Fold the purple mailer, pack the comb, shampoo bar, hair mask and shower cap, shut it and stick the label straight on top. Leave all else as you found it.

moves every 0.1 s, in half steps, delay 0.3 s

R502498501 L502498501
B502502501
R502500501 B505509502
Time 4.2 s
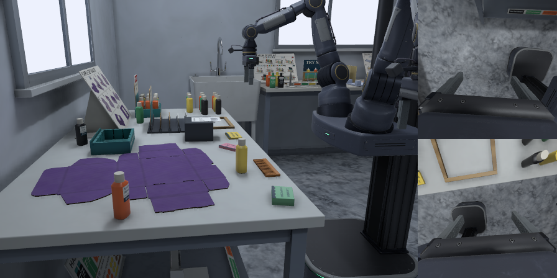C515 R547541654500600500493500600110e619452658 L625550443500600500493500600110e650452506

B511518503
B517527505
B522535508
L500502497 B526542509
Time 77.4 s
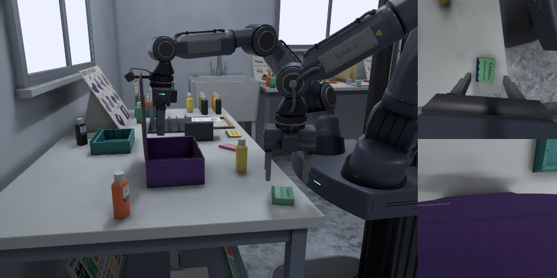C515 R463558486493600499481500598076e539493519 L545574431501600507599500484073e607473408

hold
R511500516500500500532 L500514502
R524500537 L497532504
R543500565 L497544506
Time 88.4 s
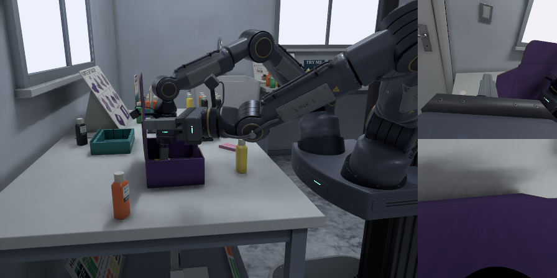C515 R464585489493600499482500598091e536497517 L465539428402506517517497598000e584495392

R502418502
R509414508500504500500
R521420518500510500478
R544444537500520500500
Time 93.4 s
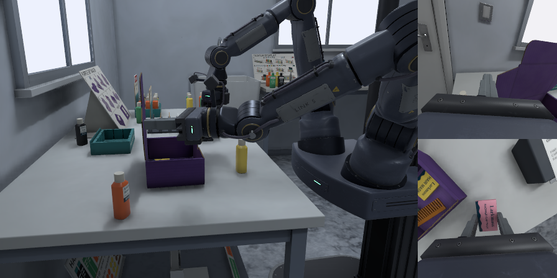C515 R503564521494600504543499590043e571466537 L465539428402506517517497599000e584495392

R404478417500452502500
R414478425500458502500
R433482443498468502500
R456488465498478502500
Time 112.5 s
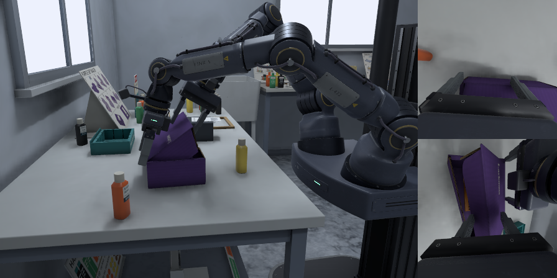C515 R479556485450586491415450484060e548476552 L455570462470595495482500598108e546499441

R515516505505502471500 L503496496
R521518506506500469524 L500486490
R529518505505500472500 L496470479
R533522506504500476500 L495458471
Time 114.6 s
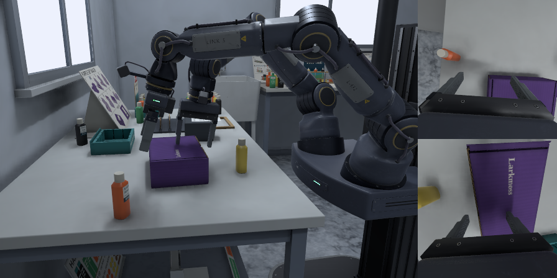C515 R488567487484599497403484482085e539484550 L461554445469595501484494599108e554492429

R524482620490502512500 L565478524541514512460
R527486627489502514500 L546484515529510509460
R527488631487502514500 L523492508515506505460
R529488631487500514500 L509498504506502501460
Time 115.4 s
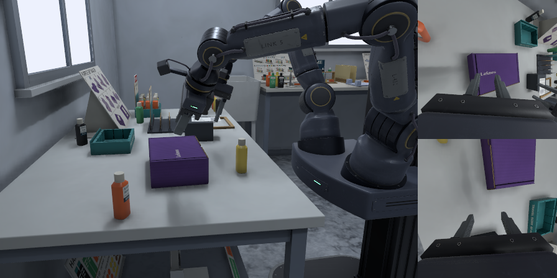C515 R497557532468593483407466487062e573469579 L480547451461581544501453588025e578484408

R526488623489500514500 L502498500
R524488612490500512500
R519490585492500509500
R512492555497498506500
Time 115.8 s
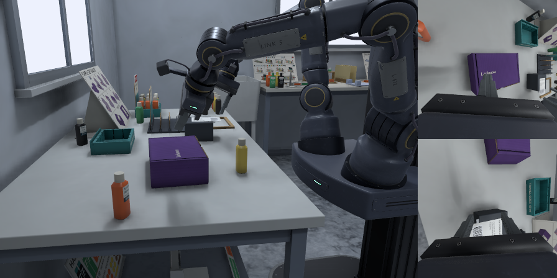C515 R503555560459588475411456492062e594465579 L480547451462581544501453588000e578484408

R505496525499498504500
R503500507
hold
hold
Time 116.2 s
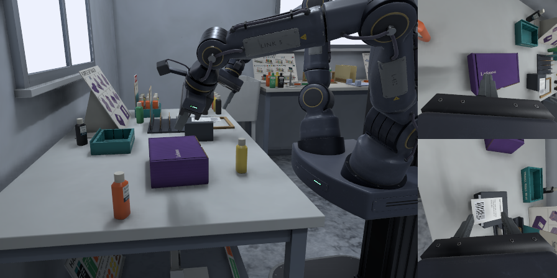C515 R506553576454584471414450494062e598464576 L480547451462581544501453588000e578484408

R502498500
hold
R502502500
R502516498
R503534496
R497548493
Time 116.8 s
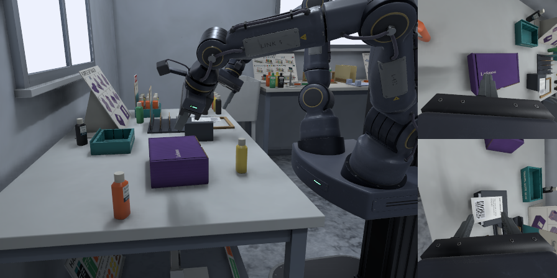C515 R506553576453584471414450494062e598464576 L480547451462581544501453588000e578484408

R492556490
R484552487
R480540486
R483524491
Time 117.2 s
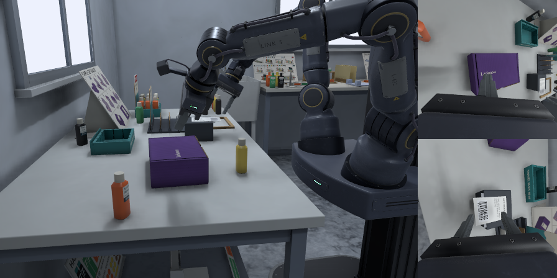C515 R506560575453584471414450494062e595465578 L480547451462581544501453588000e578484408

R491508496500500500478
R502492498
R513480498500500500460
R514474501500500500464
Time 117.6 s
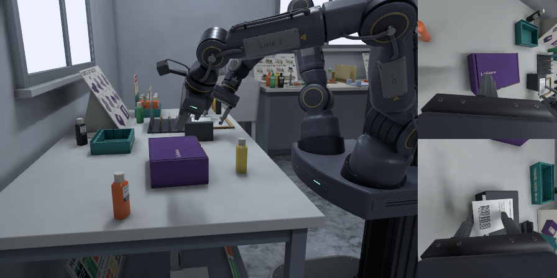C515 R502569573454584471414450494062e587467582 L480547451462581544501453588000e578484408

R512476500500500500460
R506482501
R500488500
hold
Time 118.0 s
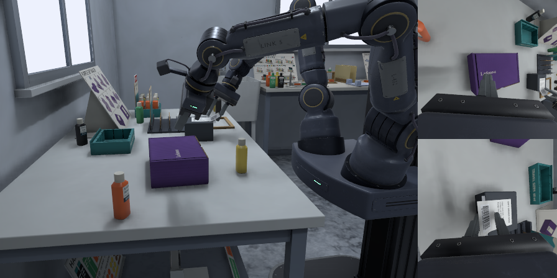C515 R503567573453584471414450494032e589466581 L480547451462581544501453588000e578484408

hold
hold
R502498500
R504490501
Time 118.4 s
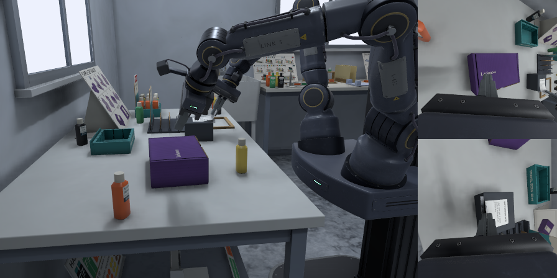C515 R503563573454584471414450494000e591466580 L480547451462581544501453588000e578484408

R508478499
R514462501
R514444501
R512426500
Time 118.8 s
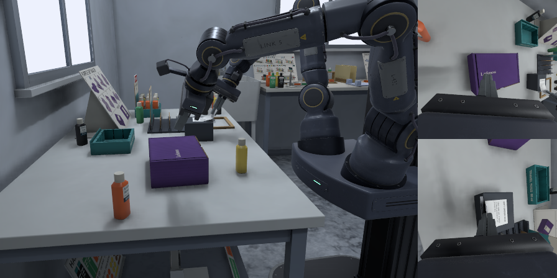C515 R503562573454584471414450494000e591466580 L480547451462581544501453588000e578484408

R511414494
R503424472500498500500
R492446444500496500500
R480474409498494500500
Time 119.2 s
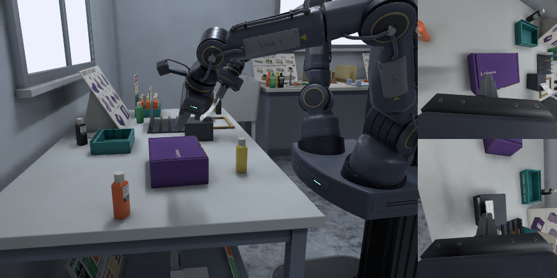C515 R506549573453584471414450494000e600464576 L480547451462581544501453588000e578484408

R474492385498494500500
R470502374500492500500
R468502376500492500500
R460502377500494500500
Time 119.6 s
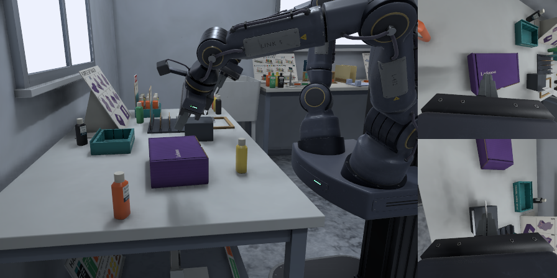C515 R503540558455584469414450491000e604464574 L480547451462581544501453588000e578484408

R451500381
R442500384498498502500e385528519
R438500387498498502500e378532502
R437500389500498502500
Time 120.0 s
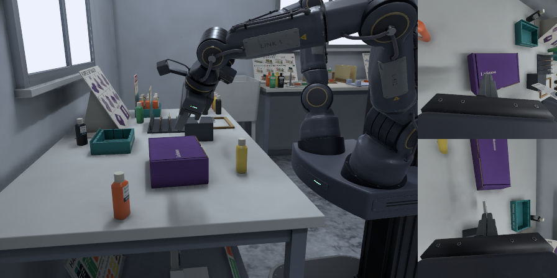C515 R495541533457584468414451487000e592466579 L480547451462581543501453588000e578484408

R439498389500498500500
R437498389500498500500
R438500393
R451500412500498502500
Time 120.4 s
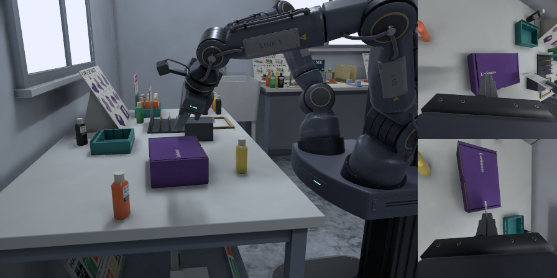C515 R483541511457584467414450485000e567472579 L480547451462581543501453588000e578484408

R465500439
R481498470
hold
hold
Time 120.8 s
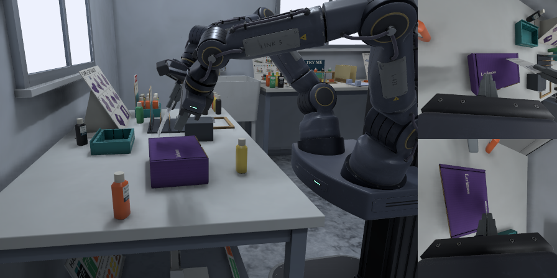C515 R470541487458584466415451484000e548479566 L480547451462581544501453588000e578484408

hold
hold
hold
R501500504
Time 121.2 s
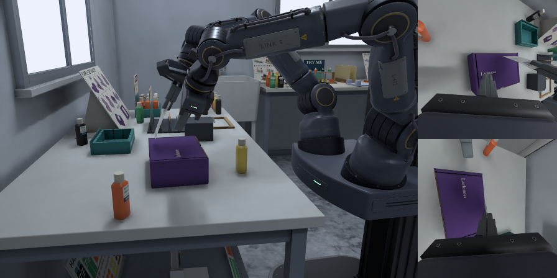C515 R468541485457584466415450484000e545480563 L480547451462581544501453588000e578484408

hold
hold
hold
R504504501 L497502506504502501500
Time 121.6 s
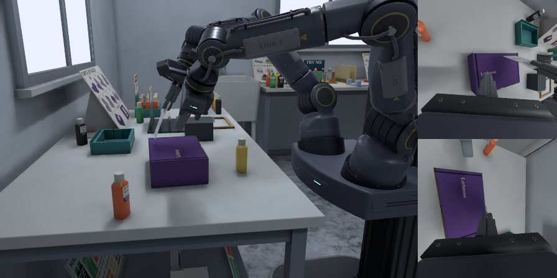C515 R468541485457584466415450484000e545480563 L480547451462581544501453588000e578484408

R506510501 L492506511508502501500
R506514503500498500500 L486512520512504502500
R506514503 L480516529516506503500
R504514501 L476518532518506503500
R506514501 L474518532520506504500
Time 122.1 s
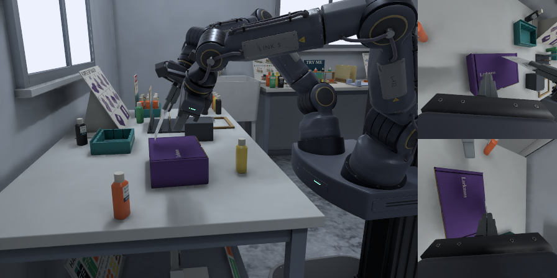C515 R469542485457584466415450484000e545480563 L479548452462580546502451587000e577485407

R516514503 L477518534517506505500
R527516507 L479520537515504505500
R533520508 L486518542512504502500
R533526508 L494518546508502501500
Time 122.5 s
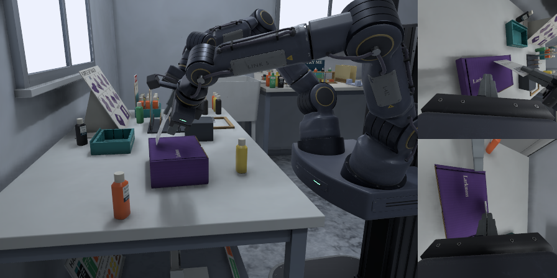C515 R469546485458584466415450483000e545480564 L474551458463573557507440580000e570492404

R529530507 L497516548
R528532505 L501516549e479510512
R522534504 L501518549
R516532503 L502516545
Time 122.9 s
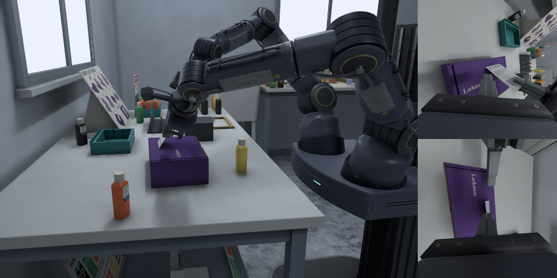C515 R475550487458584465415450483000e548478565 L471556467463567565510434574000e564498404

R514530503 L502516545
R510526502 L501514541
R506524501 L500510533
R504518501 L502506523
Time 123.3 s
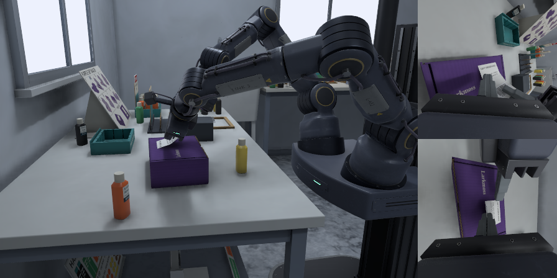C515 R479557487458584466415450483000e548478565 L470559476463566565510434574000e561499407

L502512511
L504518503
L502518500
R502498500500500500513 L502514500
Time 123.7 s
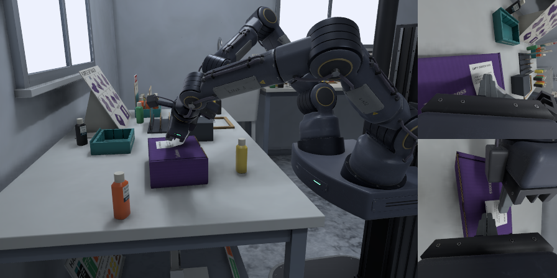C515 R480563488458584465415450483000e547478564 L470562484463566565510434574000e558500410

R496496499
R492494499
R492492499
R500496500
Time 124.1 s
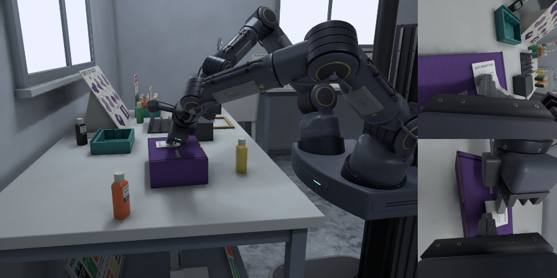C515 R480563488458584465415450483000e547478564 L470565484463566565510434574000e557501410

R510496502
R518496503
R523496506
R527496507
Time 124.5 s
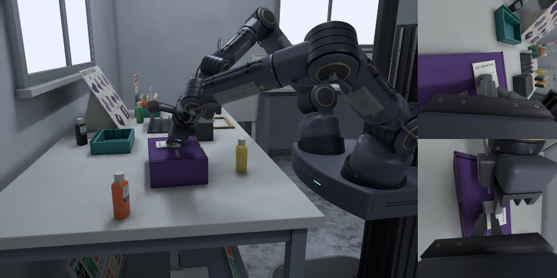C515 R479562487458584465415450483013e547479564 L470566484462566565510433574000e557501410

R533496508
R533496506 L502504500
R522498504
R510498502
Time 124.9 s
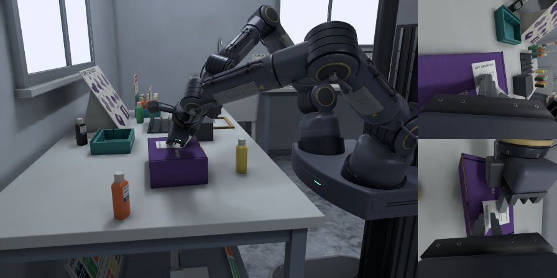C515 R484562488458584465415450483013e550477565 L470566484462566565510433574000e557501410

hold
hold
hold
hold
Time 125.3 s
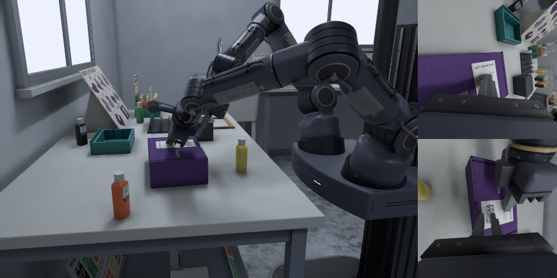C515 R488562489458584465415450483013e553475566 L470566484462566565510433574000e557501410

R500498498
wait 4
R508488512 L502490500498500500500
R512476525 L500478500492498499500
R518460546500502498500 L491474502474490497500
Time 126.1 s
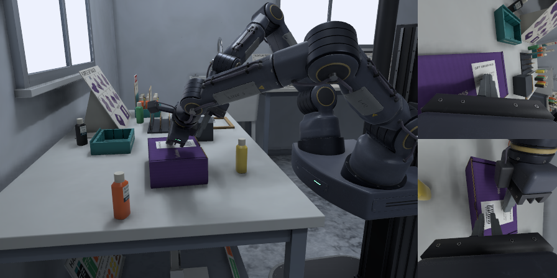C515 R488561489458584465415450483013e553475565 L470566484462566565510433574000e557501410

R521452565503504496540 L483482503452482495500
R517458583507508493540 L475490503434474496500e494432641
R512470590510512488540 L472498499425468496500e487458658
R506476601515516484540 L472498497429470497500
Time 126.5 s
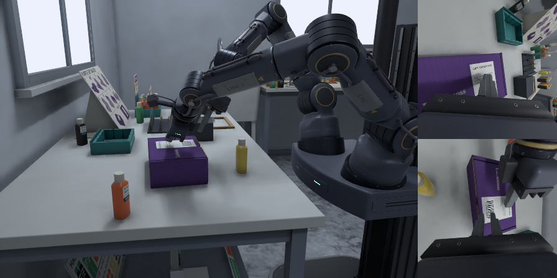C515 R490557494458584466415451483013e558473570 L469563484462572558507439579000e558496415

R502480612518520481540 L480496498442474497500
R501482614520522479530 L489510496462484499500
R502484608518520481500 L496532497
R502486588515516484500 L501534496496498499500
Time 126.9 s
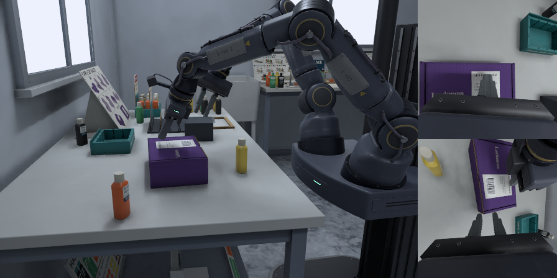C515 R492550513462589475410458488030e569470577 L464562484458590510488483598000e556486445

R501492561512512490500 L504520499
R502496533507508493500 L514498503
R502498513 L529482505
L567478512
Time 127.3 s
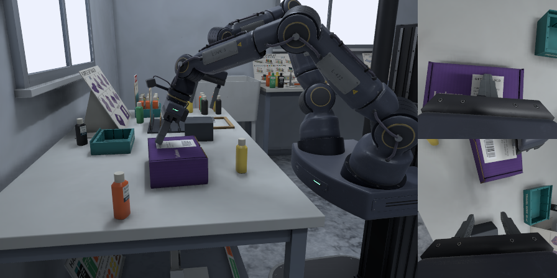C515 R492547533471595490405471496060e574469579 L462566484459591492481500598000e553489456

L608488520
L597506516
L546518506
L508522499
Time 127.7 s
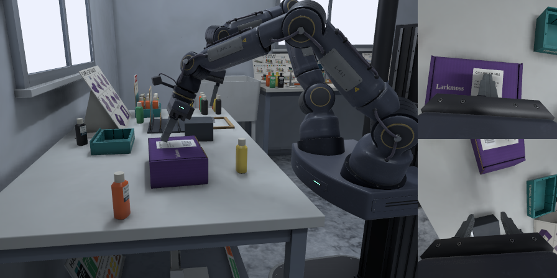C515 R492546540475597495403475499060e574469579 L469564485459591492481500598000e558484455

L500514500500500500540
L502500498
L502486498
L500482498
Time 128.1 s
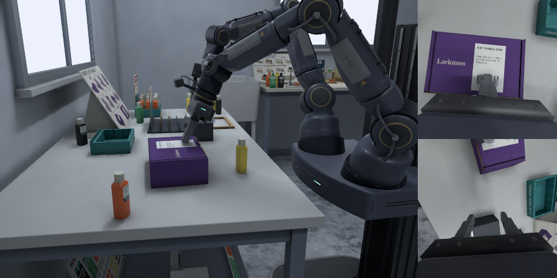C515 R492546540475597495403475499060e573469579 L481567488458591492481500598000e565478455

L502486500
L502502500
L502514500
L500518498
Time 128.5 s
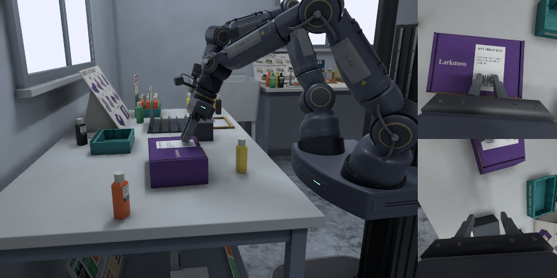C515 R492546540475597495403475499060e573469579 L481565488458591492481500598032e565477455

L500514498
L498502498
L491490496
L469484492
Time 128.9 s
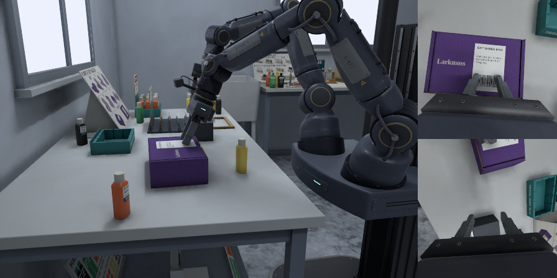C515 R492546540475597495403475499060e573469579 L481567488458591492481500598040e565478456

L447486488
L456500488
L481514494
L498516500
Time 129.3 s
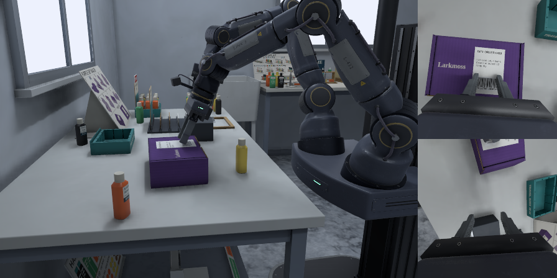C515 R492546540475597495403475499060e573469579 L479566487458591492481500598040e563479455

L502512500
L498502498
L492490497
L469484492
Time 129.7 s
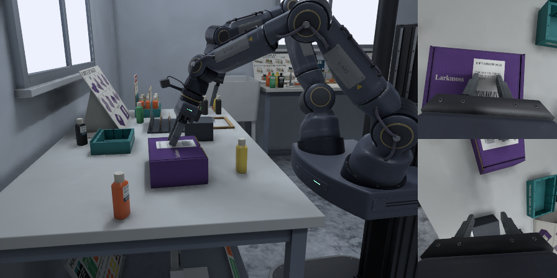C515 R492546540475597495403475499060e574469579 L471567486458591492481500598040e559483456

L447484490
L453500489
L479514494
L498516500
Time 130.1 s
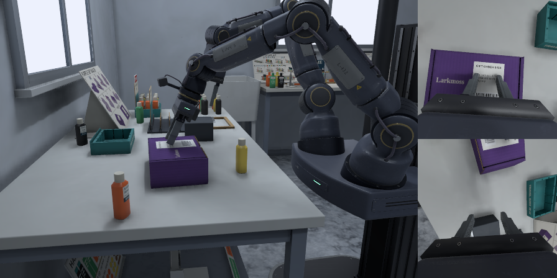C515 R492546540475597495403475499060e573469579 L468565485458591492481500598040e558484456

L502512498
L502510498
hold
hold
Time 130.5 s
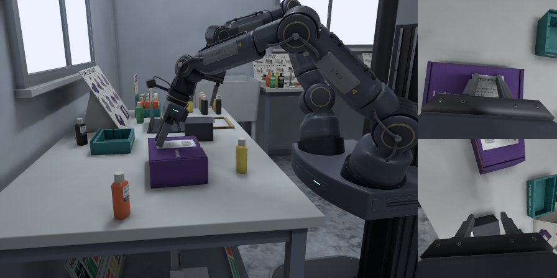C515 R492546540475597495403475499060e574469579 L462567484458591492481500598040e553488456

hold
L502498498
L505482497
L508456491e509488483
L514438480500502500520
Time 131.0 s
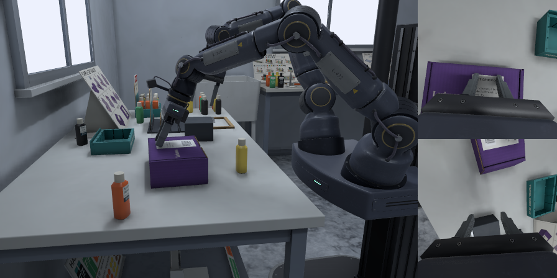C515 R492546540475597495403475499060e573469579 L462567484458590492481500598040e553488456

L529442454498506498500
L546456429496508497500
L558464407496510497500
L564472396494512497500
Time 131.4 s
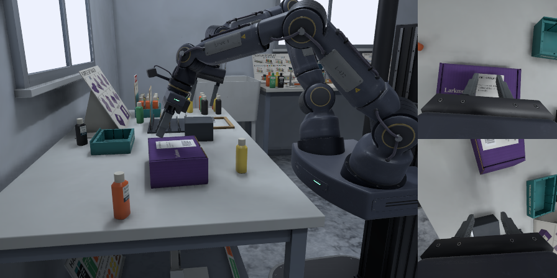C515 R492546540475597495403475499060e574469579 L464558481458591492482500598040e556486453

L569476389495512495500
L569478391495512495500
L567478390495512495500
L567476390495512495500
